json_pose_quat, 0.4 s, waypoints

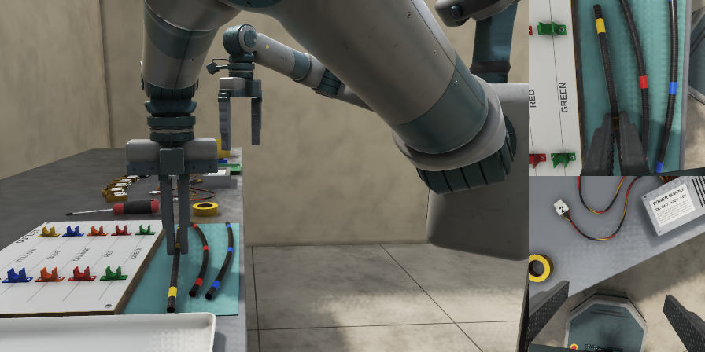R 603 13 149, 0 0 -100, 0 -100 0, 128. L 444 426 37, 0 -1 -100, -75 -66 0, 9. Camera 40 837 263, 50 -84 -20, -86 -51 0
{"right": {"position": [0.603, 0.013, 0.149], "rotation": [0.001, 1.000, 0.000, -0.001], "gripper": 0.128}, "left": {"position": [0.444, 0.426, 0.037], "rotation": [0.003, 0.911, -0.412, 0.003], "gripper": 0.009}}

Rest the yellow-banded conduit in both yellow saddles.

{"right": {"position": [0.602, 0.013, 0.149], "rotation": [0.001, 1.000, 0.000, 0.000]}, "left": {"position": [0.527, 0.469, 0.073], "rotation": [-0.002, 0.910, -0.414, 0.001], "gripper": 0.000}}
